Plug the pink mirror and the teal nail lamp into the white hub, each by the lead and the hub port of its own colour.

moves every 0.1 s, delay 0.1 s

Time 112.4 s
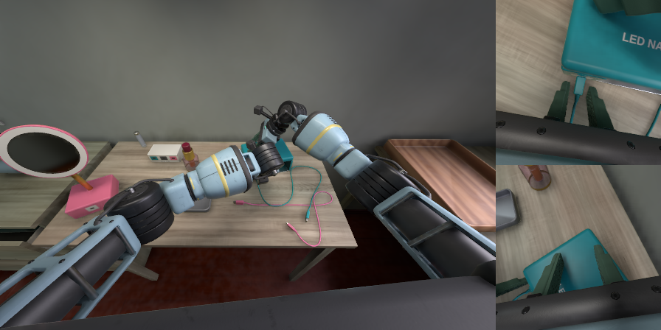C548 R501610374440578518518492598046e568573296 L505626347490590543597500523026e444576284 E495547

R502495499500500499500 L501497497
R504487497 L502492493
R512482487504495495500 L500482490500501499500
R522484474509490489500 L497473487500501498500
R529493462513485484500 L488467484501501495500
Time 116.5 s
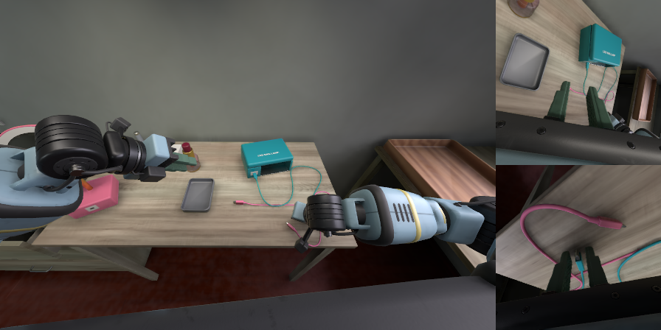C548 R547631306515592536408500539009e614574274 L459577319547571552582443504026e374573256 E495547

hold
R500499500
R500493500 L501502502
R498486502499502502500 L503504504
R489479505498510508500 L507507508501500498500
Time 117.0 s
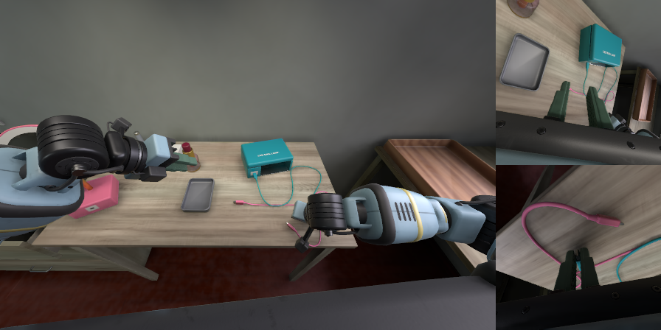C548 R546627307514593535409498541008e614573274 L460578320547571552582443504026e374574257 E495547

R479475509496518514500 L510509512503499496500
R471477512494524518500 L513512514506499494500
R467482514492528520500 L514512515507500494500
R465485514490529520500 L511511513505500496500
R464485515488530519500 L508508510503500498500
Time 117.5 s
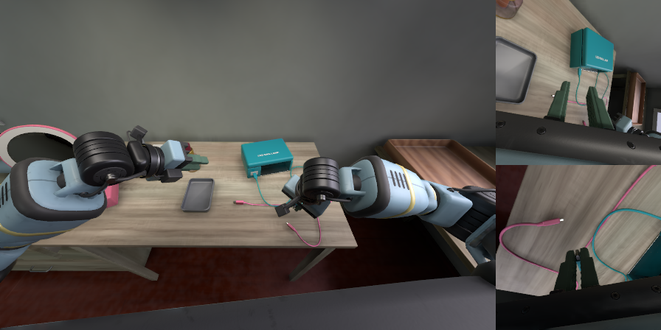C548 R532617313496598521439481577008e607574280 L466584327552562558577436500026e378581256 E495547

R464485515486530517500 L505505505501500499500
R464486514485530516500 L502503502
R464486514484530515500
R465486514483530514500
R464485515481530512500
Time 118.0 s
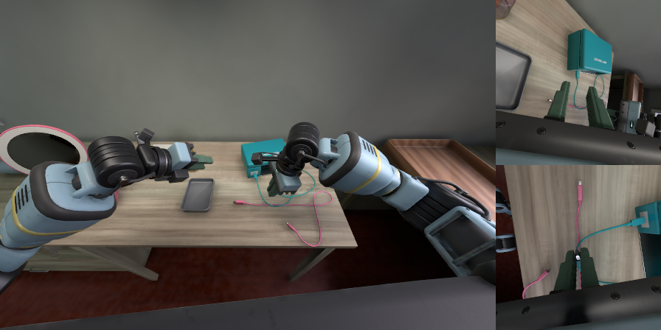C548 R512609321473596501495497600008e592579287 L467585329553561559576435499026e379582257 E495547

R464485515479529511500
R464485515478528509500
R464485515477528508500
R464484515476527507500
R464484515475526506500
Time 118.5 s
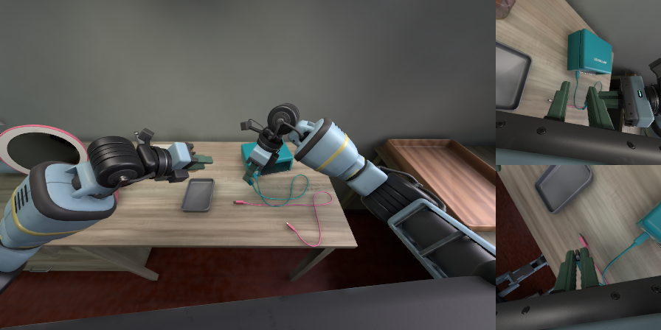C548 R491600330450584479545545577008e574579292 L467585329553561559576435499026e379582257 E495547

R464484515473525504500
R465484515473523503500
R467484514474521502500
R471486513476518501500
R479490509482512500500
